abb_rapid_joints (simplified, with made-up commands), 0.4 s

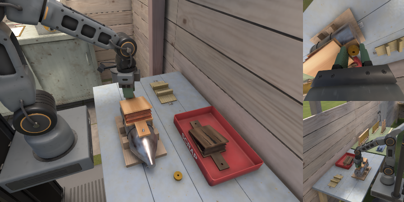R joints -9 -3 127 0 56 29, 374 50 164, 0 0 -100, 35 94 0, 33. Torso joints 429. Camera 290 -488 564, 24 73 -64, 95 -32 -1
MoveAbsJ [-8.9,-3.5,126.9,0.2,56.5,29.0], v10, fine, tool0;
g_MoveTo 32.8;
Set_torso [428.9];

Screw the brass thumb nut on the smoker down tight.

MoveAbsJ [-9.1,-3.3,126.8,-0.4,56.7,-22.6], v10, fine, tool0;
